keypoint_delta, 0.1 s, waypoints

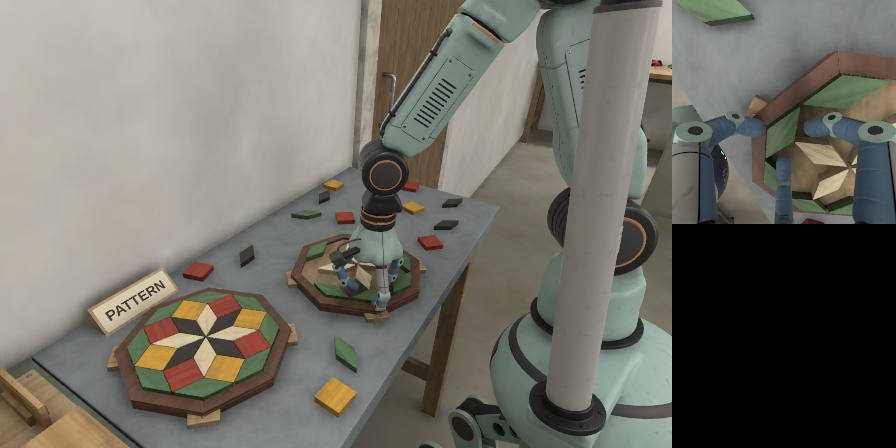R 82 501 627, 0 100 -1, -20 1 98, 48, tips 0 -33 133, 28 16 133, -27 16 133. Base. Camera 525, 2 49 87, 100 -3 0

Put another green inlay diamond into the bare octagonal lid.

R500494498499500496499500505t500499501i500500500m500500500 B500500500
